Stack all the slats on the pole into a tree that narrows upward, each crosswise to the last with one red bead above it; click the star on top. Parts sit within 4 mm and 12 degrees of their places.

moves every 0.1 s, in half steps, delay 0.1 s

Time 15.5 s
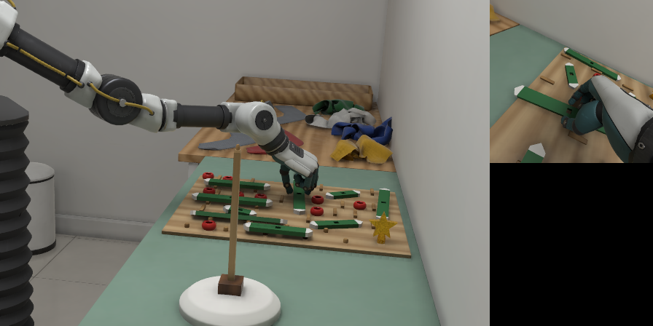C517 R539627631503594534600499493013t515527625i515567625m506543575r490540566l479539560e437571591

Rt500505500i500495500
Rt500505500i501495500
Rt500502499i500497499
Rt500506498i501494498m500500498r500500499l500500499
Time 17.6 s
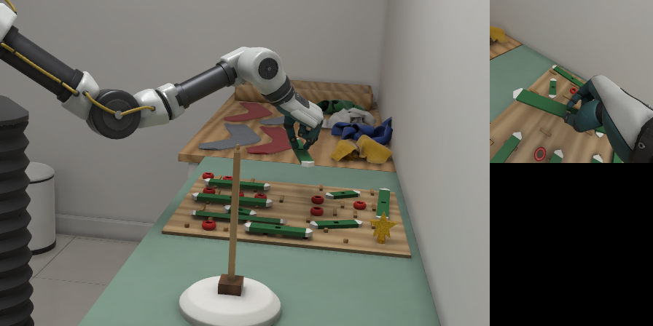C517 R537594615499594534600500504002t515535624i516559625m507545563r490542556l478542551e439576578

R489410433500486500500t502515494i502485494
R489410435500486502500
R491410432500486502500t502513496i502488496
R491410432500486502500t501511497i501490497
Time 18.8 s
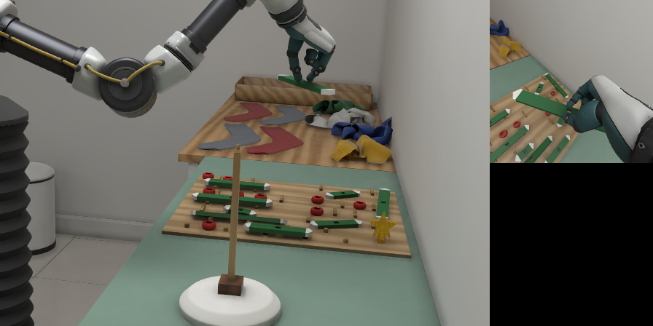C517 R533553583491594533597500526002t515535623i516559625m507545563r490543556l478542551e451558550

hold
hold
B498498497
B493494486
B486487471
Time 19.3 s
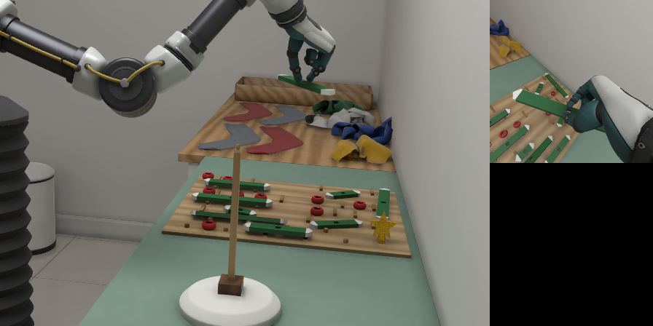C517 R533553582491594533597500525002t515535623i516559625m507545563r490543556l478542551e451558550

R494494491 B479481457
B473475446
B469472438
B467471435
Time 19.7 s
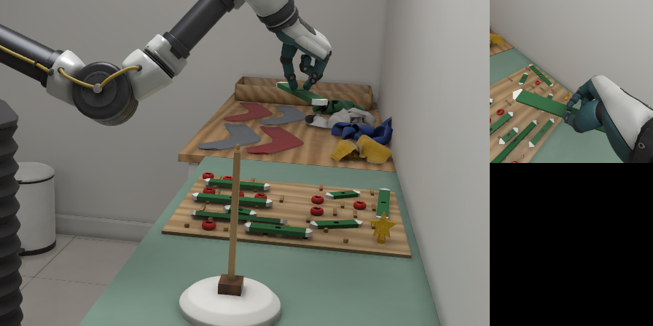C517 R528554551495594533599500515002t515535623i516559625m507545563r490543556l478542551e443558527

B468473437
R496494509500500500500 B471475443
R498496509 B477479452
B483485465
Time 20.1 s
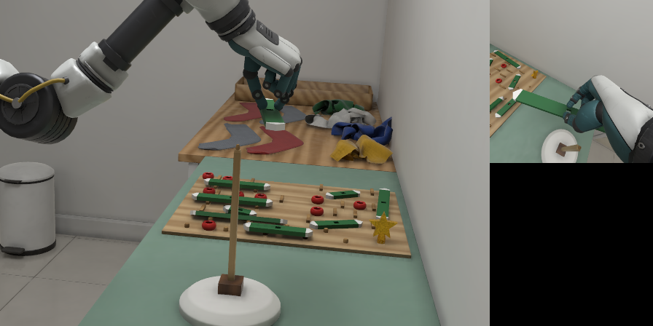C517 R511553502501594534600500496002t515535623i516559625m507545563r490543556l478542551e424558495

B491492480
hold
hold
hold
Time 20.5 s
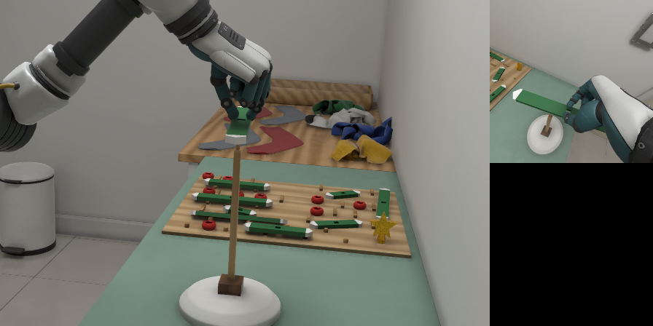C517 R503553485504594534599500490002t515535623i516559625m507545563r490543556l478542551e416558484

hold
hold
hold
hold
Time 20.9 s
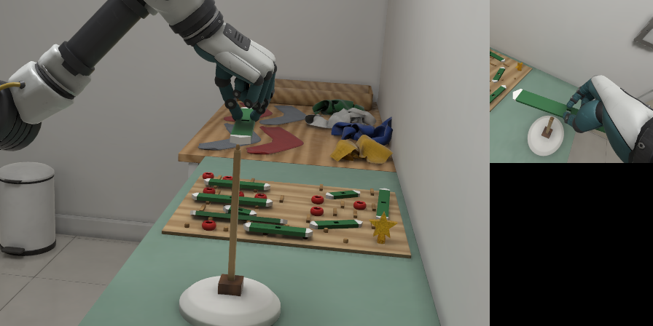C517 R504554486503594534599500490002t515535623i516559625m507545563r490543556l478542551e416558484

hold
hold
hold
R494500510502502500500
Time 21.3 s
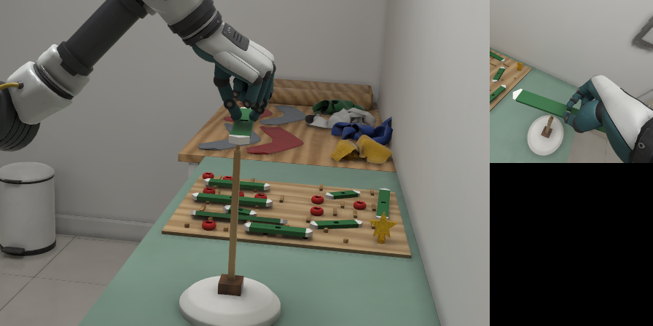C517 R504554486503594534599500490002t515535623i516559625m507545563r490543556l478542551e416558484

R492504520504504501500
R489510533504506501500
R489516540505506503500
R490524529504504501500
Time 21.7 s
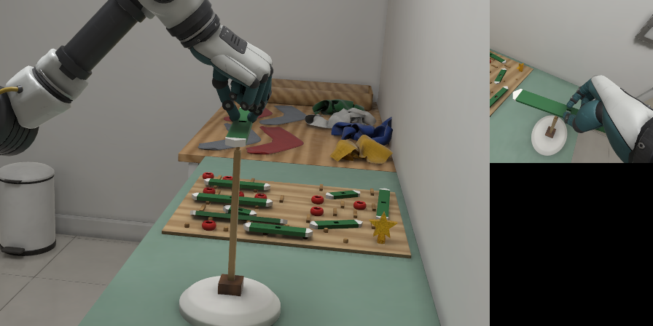C517 R503555489504593536599501487002t515535623i516559625m507545563r490543556l478542551e415560485

R495528513
R497526503
R499522502
R497518503
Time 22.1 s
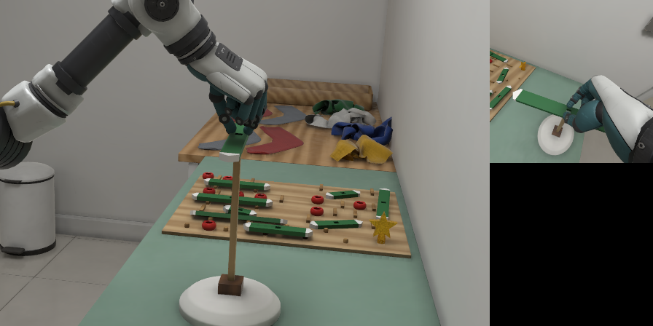C517 R502561493504593538599502486002t515535623i516559625m507545563r490543556l478542551e413565485

R497516503
R498514500
R498512500
R496506501
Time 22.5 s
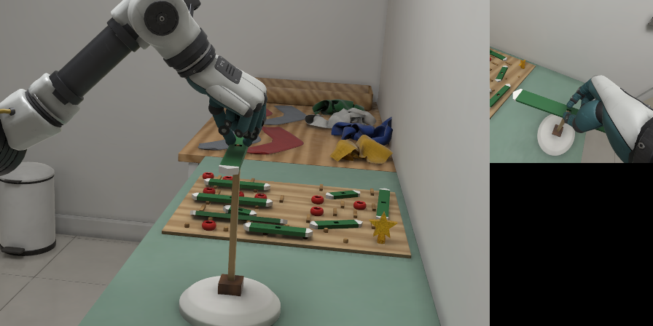C517 R502565493504592538599502486002t515535623i516559625m507545563r490543556l478542551e411567484

hold
hold
hold
R499508502
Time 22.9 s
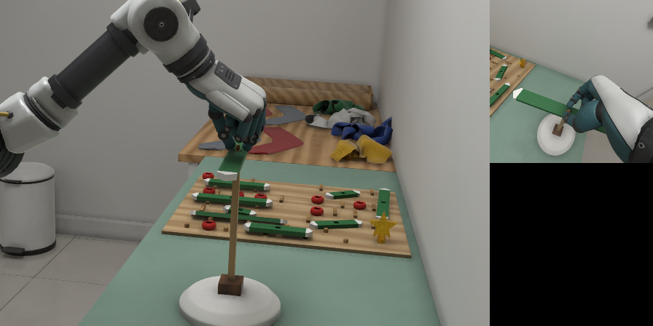C517 R502566493504592538599502486002t515535623i516559625m507545563r490543556l478542551e410568484

R499526502
R499552502
R498572500t500506499r500500501
R498584500
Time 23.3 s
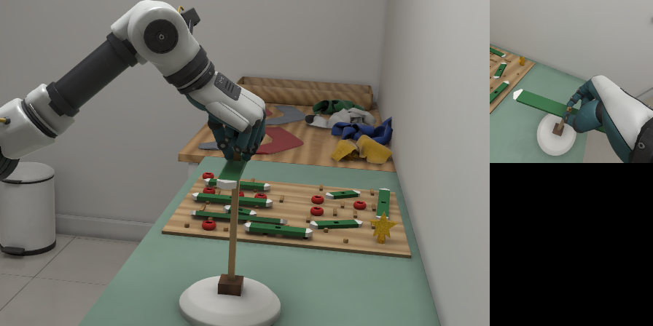C517 R502572493504593538599502486002t515534624i516559625m507545563r490543556l478542551e408570484

R498586500
R499586502
R499588502
R499588502
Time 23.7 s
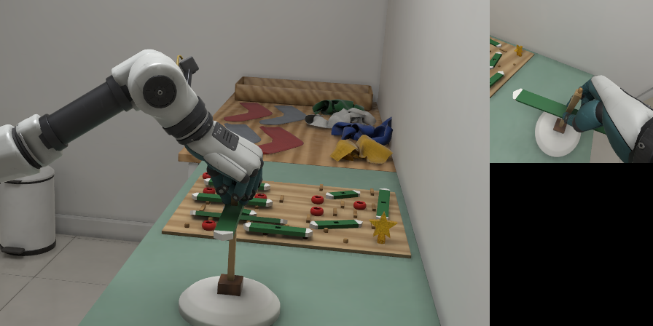C517 R502590493504592538599502486003t515534624i516558624m507545563r490542557l478542551e402577484

R498586500
R498580500
R499572502
R499552502
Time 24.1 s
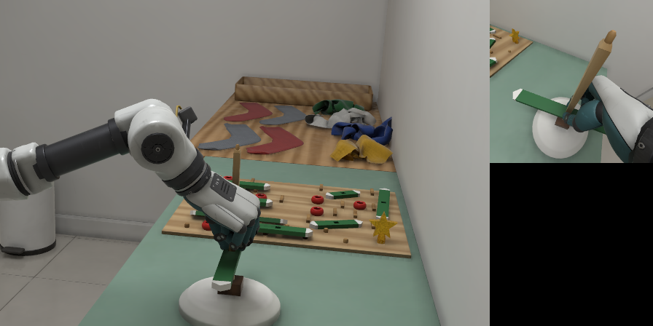C517 R502608493504592538599502486003t515534624i516558624m507545563r490543557l478542551e398583486

R499530502
R498510500
hold
R496498501t500508498i500494499
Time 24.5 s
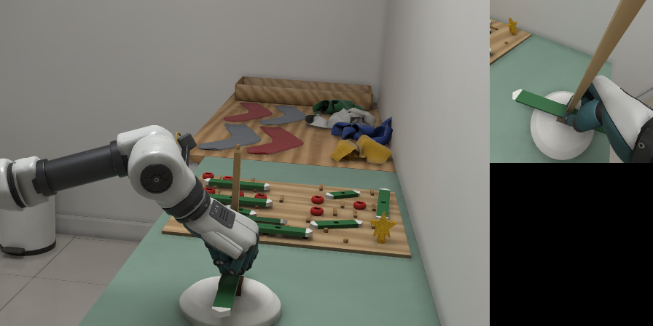C517 R502616493504592538599502486002t515534624i516558624m507545563r490543557l478542551e397585487

Rt501509497i501492498r499501499
Rt501511497i501490497
Rt501508497i501493497r499500500l500500501
Rt500500499i500502499m500499504r500498504l501498502
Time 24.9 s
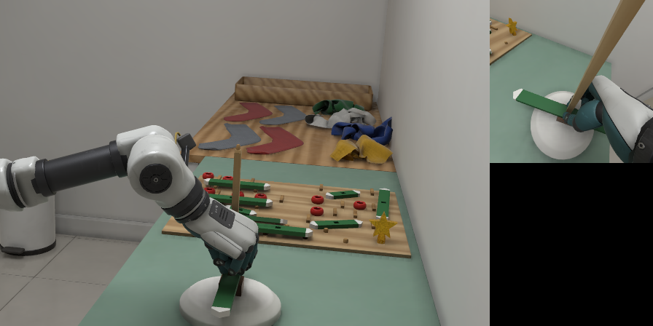C517 R502616493504592538599501486002t515534624i516558625m507545563r490543556l478542551e397585487

Rt500490500i499511500r501496505l500499504
Rt500486501i499514501m500499506r501499505l501498506
Rt499485501i499513501r500500503l500499505
Rr500500502l501499504
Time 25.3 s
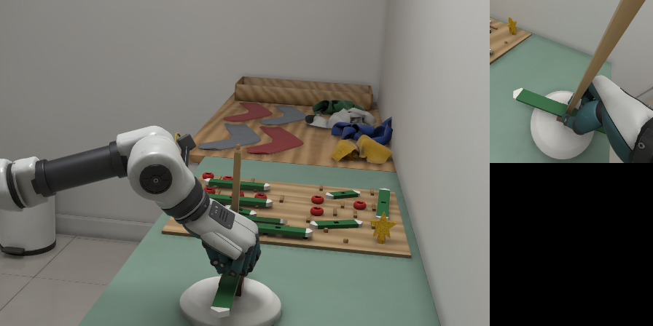C517 R502617493504593538599502486013t515527624i515567625m507544568r490540561l478540555e397585487

R499494502t500498500i500502500m499500505r500500502l500500502
Rr500500502
Rr500500502l500500501
Rr500500502
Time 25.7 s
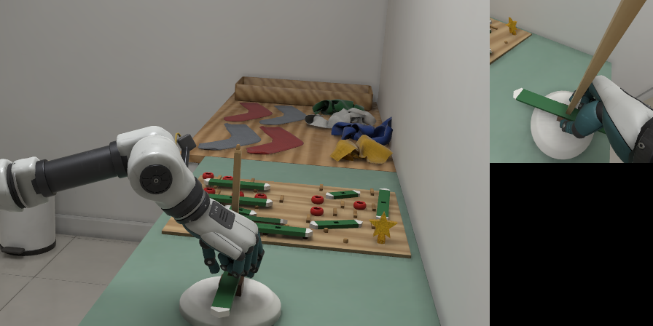C517 R502617493504593538599502486024t515520625i515574625m506543574r490540564l478539559e397585487

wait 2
R498488499
R497476495
R495462479
R491454459
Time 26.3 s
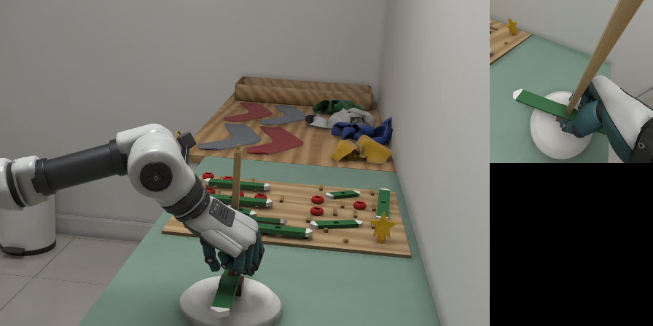C517 R502615492504593538599502486023t515520625i515574625m506543574r490540566l479539560e397584487

R482452451
R474462461
R455478484500498502500
R431492506500496500500
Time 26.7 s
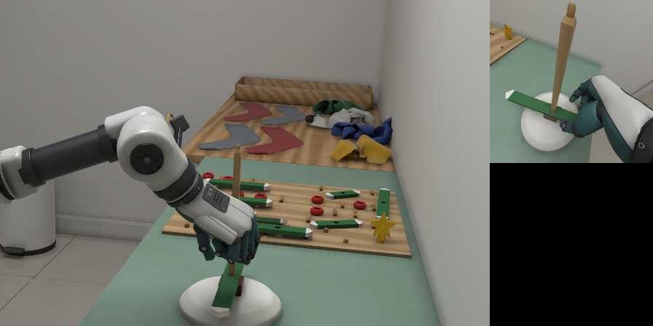C517 R500608484504593538599502485023t515520625i515574625m506543574r490540566l479539560e395580478

R410500521500494500500
R396504530500492500500
R396506540500488500500
R401510552500486500500
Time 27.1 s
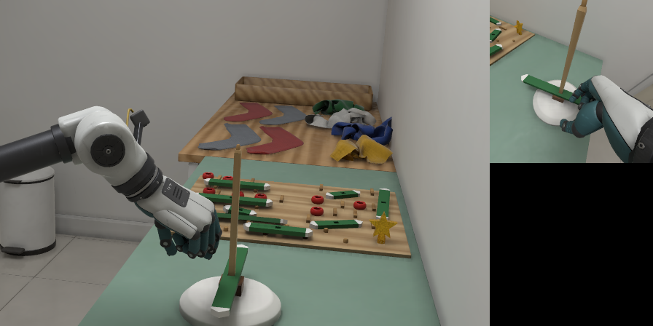C517 R483607486503593537599501489023t515520625i515574625m506543574r490540566l479539560e378580464

R420512564500482500500
R449510573500478500500
R486510581498474500500
R520512588498472499500
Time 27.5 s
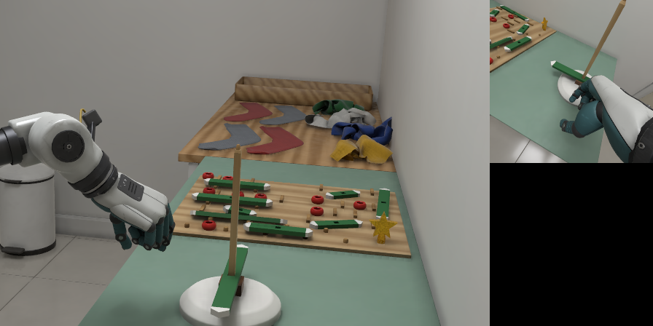C517 R467610498499593537600501501023t515520625i515574625m506543574r490540566l479539560e366577456

R548512594498470499500
R565508594498468499500
R569506587498470499500
R566504579498472499500
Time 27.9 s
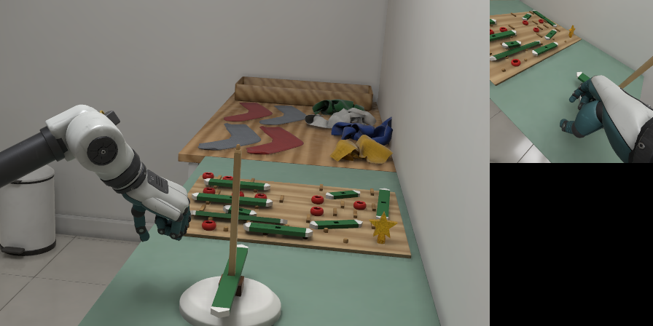C517 R472612514493593535598501519023t515520625i515574625m506543574r490540566l479539560e379593482

R551504562498478499500
R535500543500486498500
R518498523500494498500
hold
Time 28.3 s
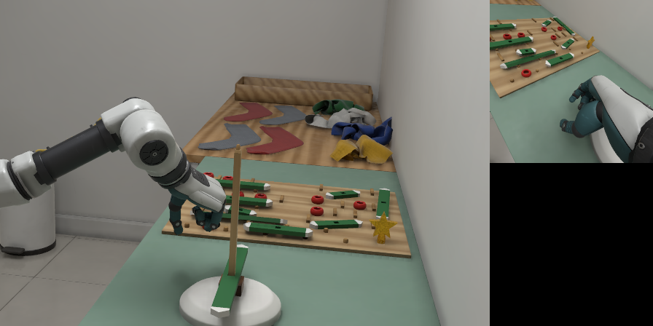C517 R485614529487594532593500537023t515520625i515574625m506543574r490540566l479539560e393593501

hold
hold
R498498500
hold
hold
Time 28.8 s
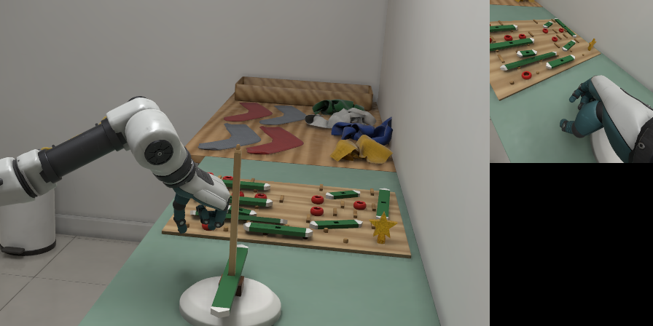C517 R486614530487594532593500538023t515520625i515574625m506543574r490540566l479539560e394593502

hold
R498498500
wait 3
B501502503
B505507513
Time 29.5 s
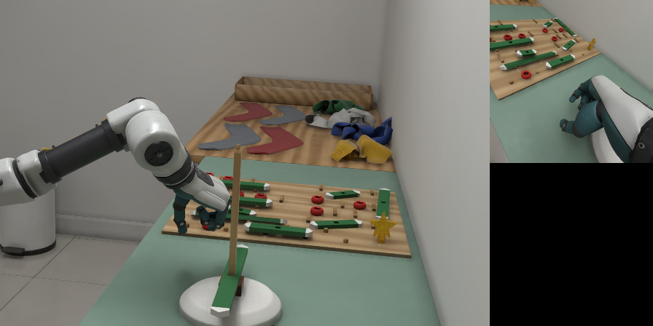C517 R486614530487594532593500538023t515520625i515574625m506543574r490540566l479539560e394593502

B510514528
B514522543
B518529555
B522535566
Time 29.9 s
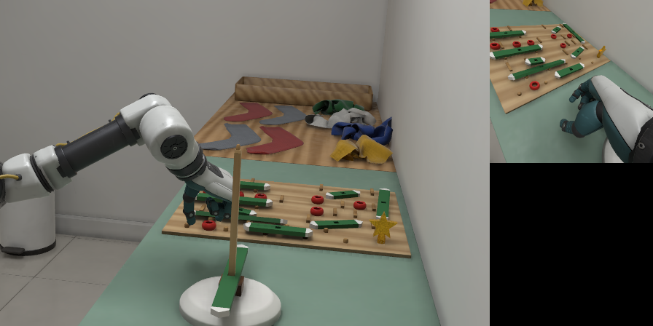C517 R490614546485594531590500544023t515520625i515574625m506543574r490540566l479539560e400593513

B524539573
B524540576
B524540576
B524539574
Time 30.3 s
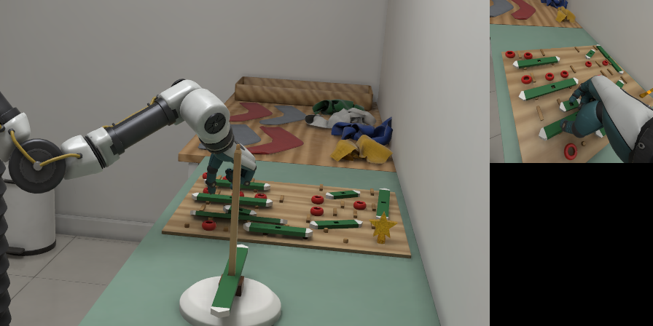C517 R496614596479594527579500561023t515520625i515574625m506543574r490540566l479539560e414593545

B522536568
B519530558
B515524546
B511517532
